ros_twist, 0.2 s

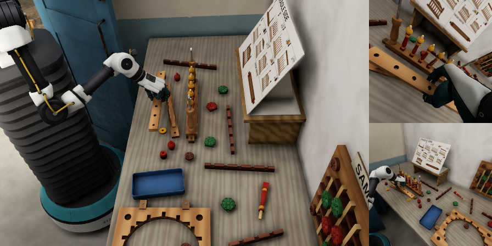R 405 -378 123, 1 2 -100, 81 -58 -1, 29, tips 15 23 124, 24 66 126, 6 67 125, -10 43 56, -22 42 51. Base. Camera 13 -1303 1024, 33 60 -73, 84 -54 -6

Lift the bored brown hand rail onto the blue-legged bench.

twist: {linear: {x: -0.115, y: 0.018, z: -0.184}, angular: {x: 0.00, y: 0.00, z: 0.00}}
gripper: {position: 0.014}
thumb: {thumb_x: 0.000, thumb_y: 0.000, thumb_z: 0.000}
index: {index_x: 0.000, index_y: 0.000, index_z: 0.000}
middle: {middle_x: 0.000, middle_y: 0.000, middle_z: 0.000}
ring: {ring_x: 0.000, ring_y: 0.000, ring_z: 0.000}
little: {little_x: 0.000, little_y: 0.000, little_z: 0.000}
cmd_vel: {linear: {x: 0.000, y: 0.000}, angular: {z: 0.00}}
